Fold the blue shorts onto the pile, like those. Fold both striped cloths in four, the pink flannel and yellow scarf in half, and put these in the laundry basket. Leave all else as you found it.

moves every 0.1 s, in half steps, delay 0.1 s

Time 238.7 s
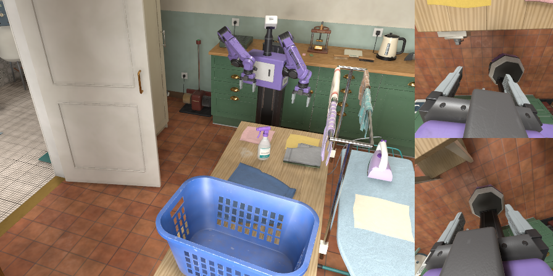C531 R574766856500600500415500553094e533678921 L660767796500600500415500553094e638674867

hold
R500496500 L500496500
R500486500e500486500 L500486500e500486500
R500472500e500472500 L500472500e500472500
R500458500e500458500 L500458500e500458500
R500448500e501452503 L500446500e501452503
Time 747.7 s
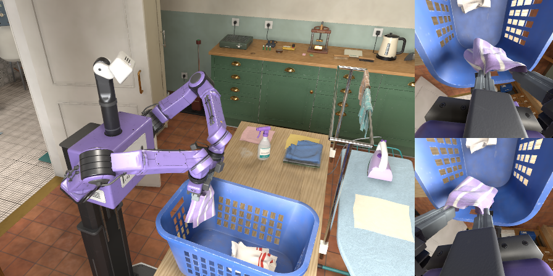C531 R487724503489596527471523407002e426644448 L495724521472596491448477418003e495650605

R473594512510500520500 L474594512510498520500e528544478
R475592511509500519500 L477590511510498518500e527546475
R481586509507500514500 L482586510507498514500e525546479
R484582506504500511500 L486582507505500509500e520542481
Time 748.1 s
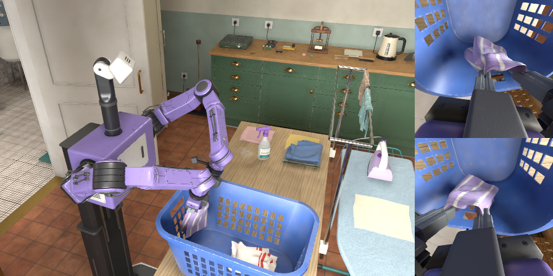C531 R482741505477592532468525408002e433652446 L491741523460592496451475416003e500659601

R488576503 L489576506504500506500e517540482
R489572504502500505500 L491572505503500503500
R492566503 L494566504503498503500
R493560501501502503500 L497562503
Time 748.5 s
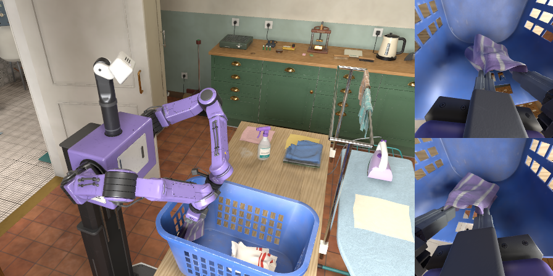C531 R480755506473590534467525409002e439660447 L489755524456590498452475416003e503666598

R496540498 L497540501
R498520499500500500500 L500518500500500500500
hold
hold
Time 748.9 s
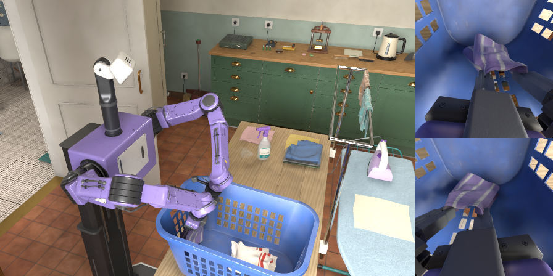C531 R480762506472590535467525409002e440662447 L488762524455589499452475416003e504668596

hold
hold
hold
hold
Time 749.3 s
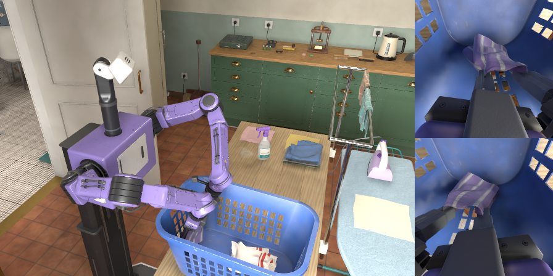C531 R479762506472590535467525409002e441662447 L488762524455589499452475416003e504668596

hold
L499500502e493484490
Le481456469
Le468436450
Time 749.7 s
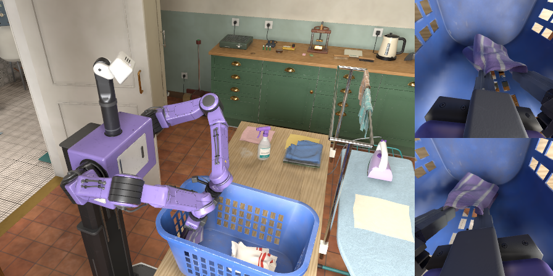C531 R479762506472590535467525409002e441662447 L488762524455589498452474416003e504668596

Le458430439
Le451436434
Le448444432
Le444452430
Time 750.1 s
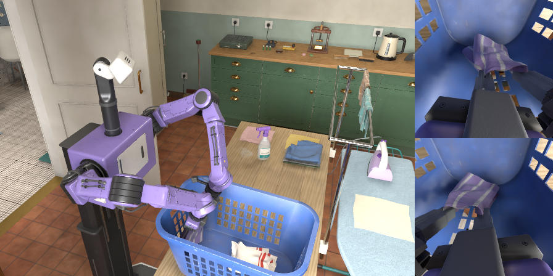C531 R479762506472590535467525409002e441662447 L488762524455589499452474416003e497656585

Le442460429
Le441468431
Le456480451
hold
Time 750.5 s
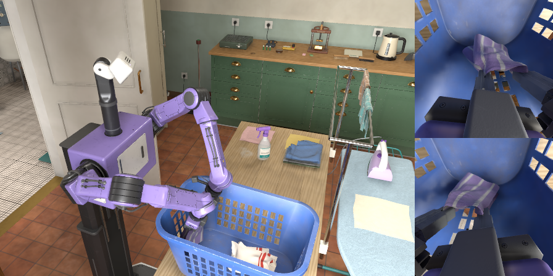C531 R479762506472590535467525409002e441662447 L488762525455589498452475416003e485647570

hold
L501500503
hold
hold
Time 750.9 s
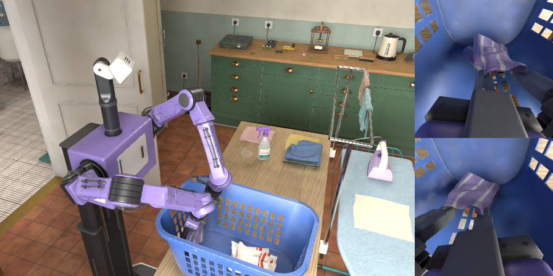C531 R479762506472590535467525409002e441662447 L488762524455589498452475416003e484647569

hold
hold
hold
Re503494508
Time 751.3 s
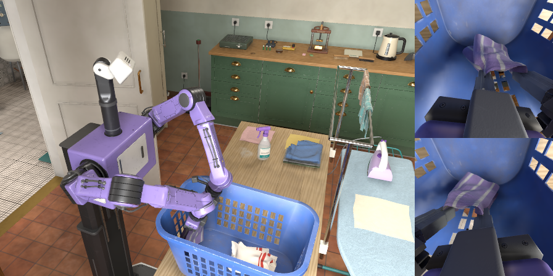C531 R479762506473590535467525409002e441662447 L488762524455589498452475416003e484647569

Re505472531
Re510454555
Re511446571
Re512448580
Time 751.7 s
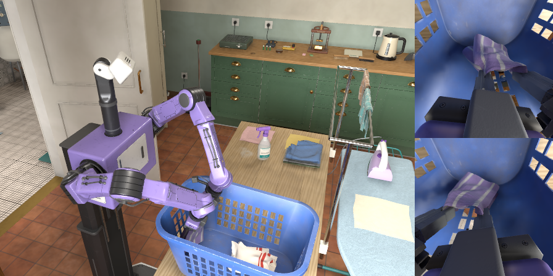C531 R479762506472590535467525409002e441658452 L488762524455589498452475416003e484647569

Re509454586
Re508462587
Re507468589
Re506476588
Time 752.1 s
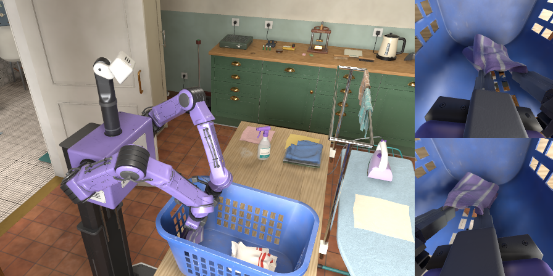C531 R479762506472590535467525409002e444648471 L488762524455589498452475416003e484647569

Re503486565
hold
hold
hold
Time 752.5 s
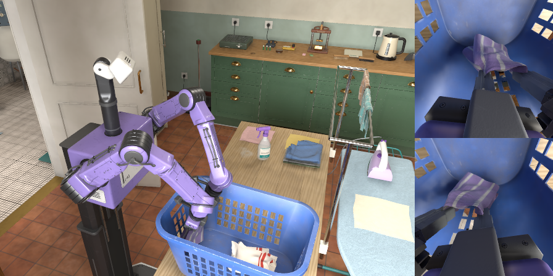C531 R480762506473590535467525409002e444646479 L488762525455589498452474416003e484647569

hold
hold
hold
hold
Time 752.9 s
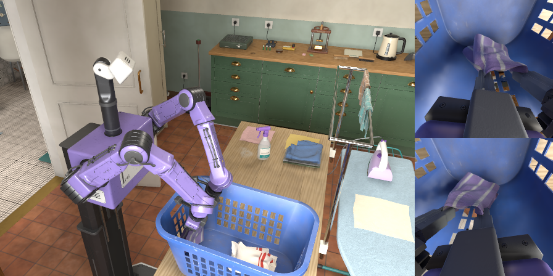C531 R480762506473590535467525409002e444646479 L488762524455589498452475416003e484647569

hold
hold
R510512493 L511514496
R523526489 L524526491
R534534485 L534534487
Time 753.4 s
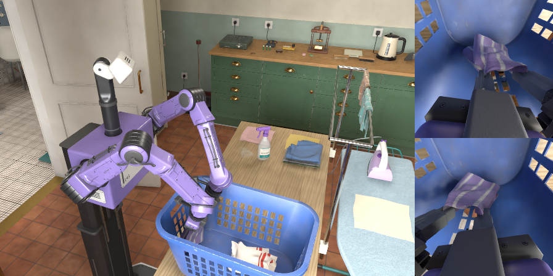C531 R480763505473590535467525409002e446648479 L489763524455589498452475416003e485650568

R537534482498500499500 L539534483499498497500
R540530481497500497500 L540532481498498495500
R540528481498500495500 L539528483
R538528480496500494500 L539528483499500493500
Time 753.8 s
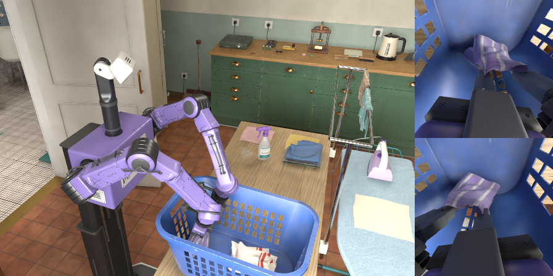C531 R488769502473590534467525409002e450655478 L496769521456590497452474416003e489656566

R538530480497500492500 L541530483497500492500
R540532481495500491500 L541532483496500489500
R540532481493500490500 L541532483496498489500
R539534483494500489500 L539534483497498488500
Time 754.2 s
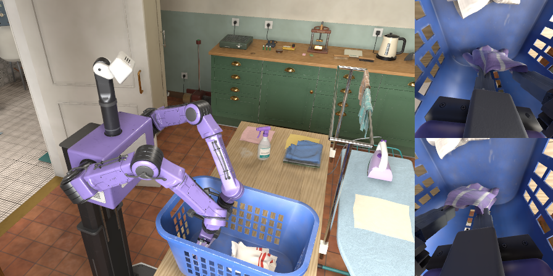C531 R495775499478592532469525408002e453661477 L504775517461592496450475417003e491662564

R537534482494500489500 L538536484495498487500
R537536482494502489500 L536538484494500489500
R534536483494502489500 L534536485494500489500
R524526487 L525524489
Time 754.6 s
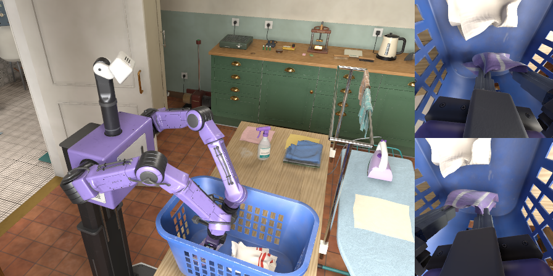C531 R502781496484594529470524408002e455667477 L511781514467594493449476418003e492669562

hold
hold
hold
hold
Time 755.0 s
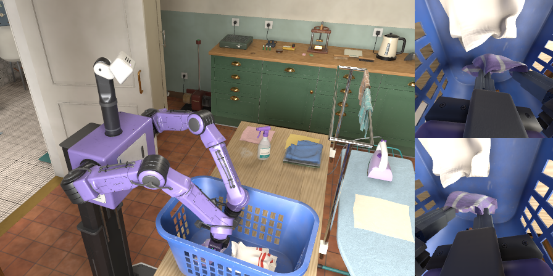C531 R505783494487595528470524407002e456668477 L513783513470595492448476418003e492670561

hold
R492474503498500499500 L494474504501498498500
R483446508499500497500 L485446509499498497500
R475422511497500497500 L477422511498498495500
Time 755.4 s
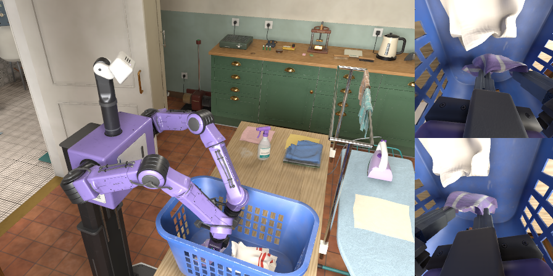C531 R504781495487595528470523407002e454664478 L513781513470595491448476418003e491665562

R473416510497500497500e462422516 L474416512
R478410510497500497500e458422520 L478410510500500496500
R483406508498498495500 L484404510498500495500
R487398505496498494500 L488396508497500492500
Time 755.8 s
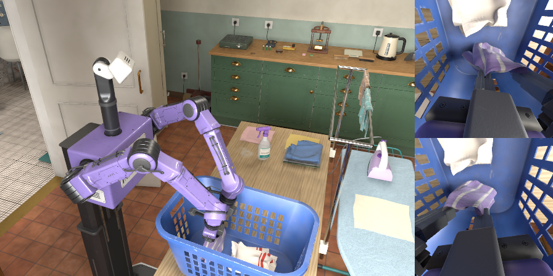C531 R500765497491596526471523407002e446649481 L508765515474596490448477418003e485650567

R487390505496500494500 L486390507497500492500
R487382505496500494500 L486382507497500492500
R487378505497500492500 L486378507497500492500
R489376504497500492500 L490376507497498492500
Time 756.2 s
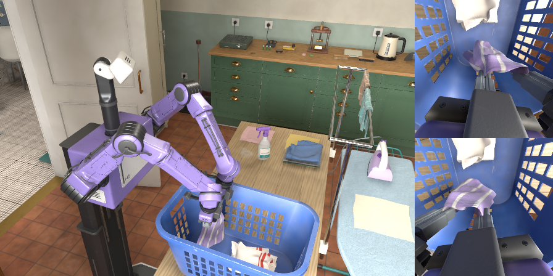C531 R498744498496597524473522406002e434635483 L506745516479597487446477419003e475636574

R492378503497500492500 L494376504497498492500
R493382501496500494500 L494378504497500492500e437454537
R495384502494500493500 L494382504499500493500
R495390502496500494500 L494388504499500493500
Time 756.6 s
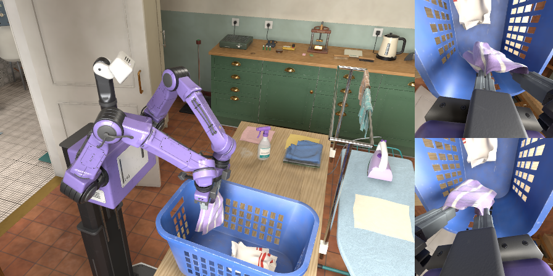C531 R496722498501598522474521406002e420627485 L505722517484598485445478419003e464627582

R496396500496500494500 L497394503499498493500
R496404500496500494500e455480512 L499402502498498495500
R498410499496500494500e461484513 L499408502498500495500
R500416500498500495500e468488503 L499414502498500495500
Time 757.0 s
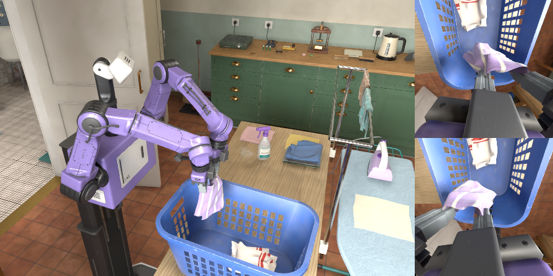C531 R495702499506598519475520405002e411622487 L504703517488598483444479419003e457623587

R500424500497500497500e476492485 L499424502498500495500
R499450497e484496482 L499448502
R499478497
R501496498500500500500 L500494500501498498500
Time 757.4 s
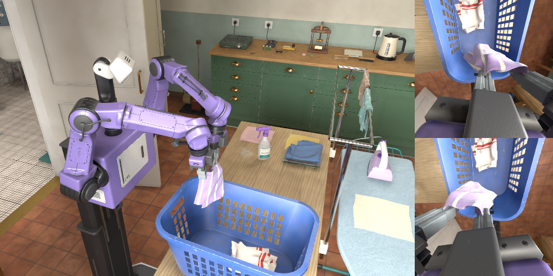C531 R495690499508598518475519405002e408621485 L504690517491598481443480420003e454622590

hold
hold
hold
hold
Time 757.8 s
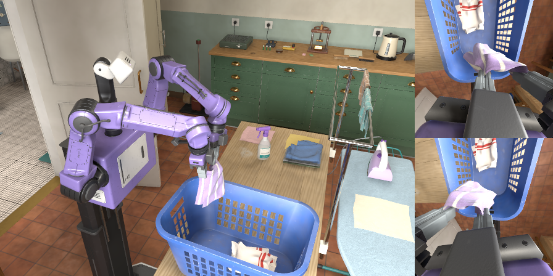C531 R495690499508598518475520405002e408621485 L504690517491598481444480420003e454622590

hold
L502502501
hold
hold
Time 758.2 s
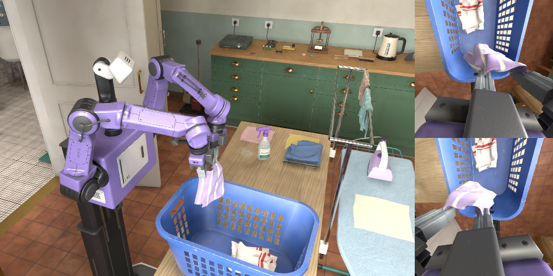C531 R495690499508598518475520405002e408621485 L504690517492598481444480420003e454622590

hold
hold
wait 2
B500500496
B499500489
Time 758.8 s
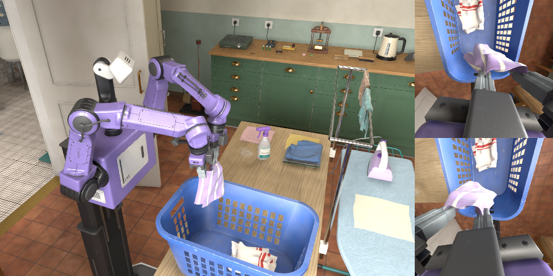C531 R495690499508598518475520405002e408621485 L504690517491598481444480420003e454622589

B498500480
R497502497 L498500499 B497500472
B497500464
B497500456
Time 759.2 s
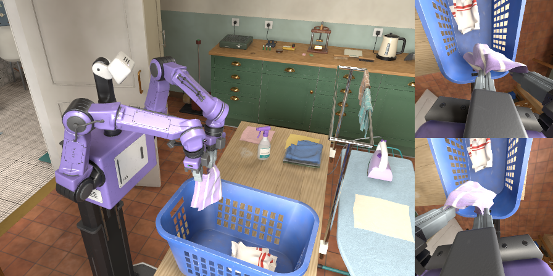C531 R490690491510598517468520407002e401621485 L500690509490598482437480425003e456622585

B496500449
R500502496 L500500500 B495500442
B494500437
R496500498500502500500 B494500432
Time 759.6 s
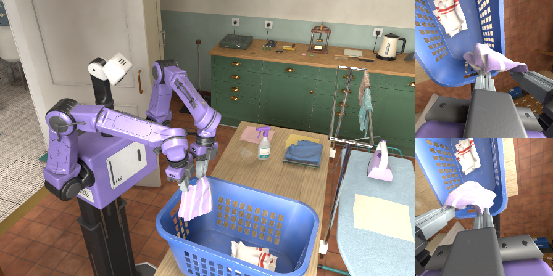C531 R479690479512598516455520413002e392621485 L491690495487598484427480434003e458622578

L497500501 B494500427
B493500423
R499502497 B493501420
L500500500 B493501418
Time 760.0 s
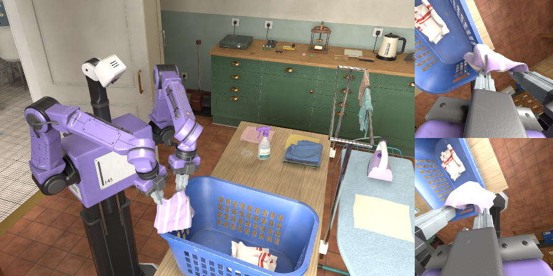C531 R455690462516598512434520427002e371621490 L471690474484598487413480455003e460622562

B493501417
B493501418
L501500503500502500500 B493501418
L501500503 B493501419
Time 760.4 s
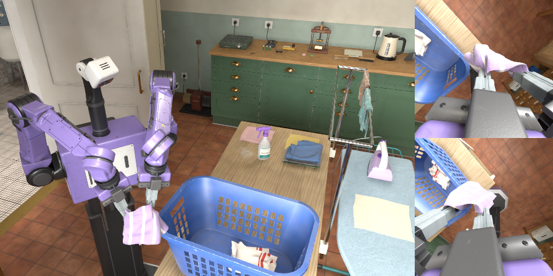C531 R431690452518598509420520444002e358621497 L450690460482598491405480475003e459622550

B493501422
B493501426
B494501429
B495500434
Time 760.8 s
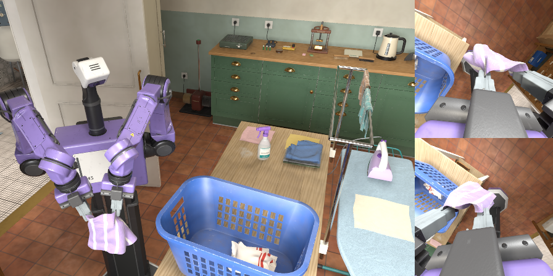C531 R402690448520598504408520466002e341621512 L422690451480598496402480501003e453622534

B495500439
B495500446
R502500501 L504500502 B496500452
B497500460
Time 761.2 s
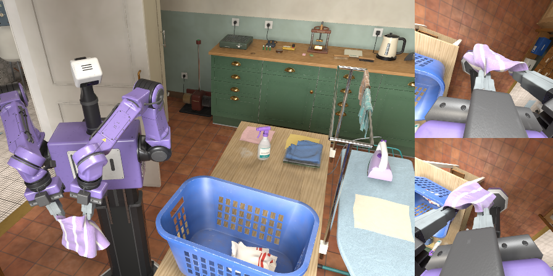C531 R382690449520598500404520482002e333621522 L403690449479598500404480517003e448622525

B497500467
R503500499 L504502500501498498500 B498500475
B499500483
L504502500
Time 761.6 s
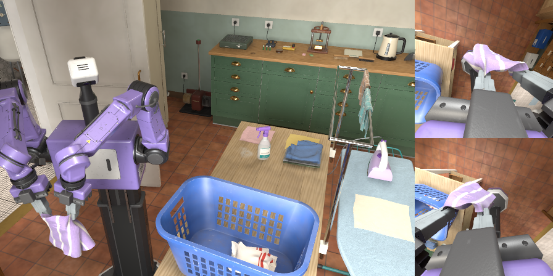C531 R374690451520598499403520489002e331621527 L395690449480598502405480524003e445622522

B496500498
R502500501 B488500500
B478500501
B468500501
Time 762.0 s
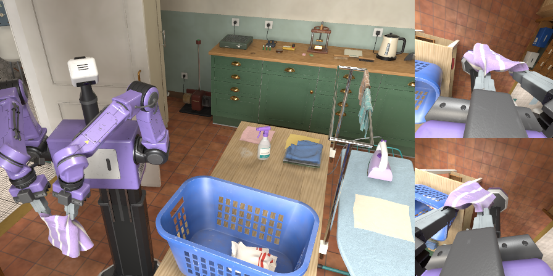C531 R374691454520598499402520490002e330622533 L394691453480598502405480525003e444622526

B458500501
B450500501
B443500501
B438500501
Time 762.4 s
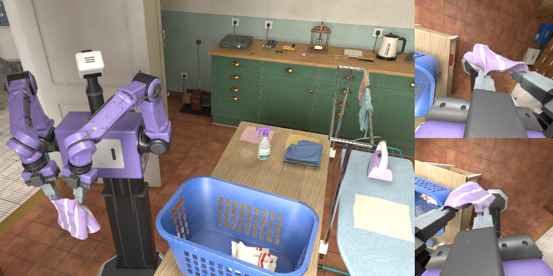C531 R375690476520598499402520490002e331621553 L395690475480598502405480525003e445622547

B435500501
B433500500
L501498503 B433500500
B434500500
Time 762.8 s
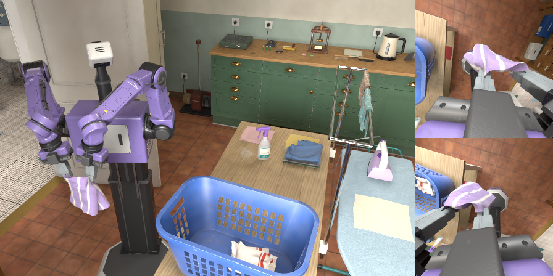C531 R376690505520598499402520490002e333621582 L396690504480598502405480525003e446622576

B437500500
B442500500
B449500500
L501502494500500500500 B457500500
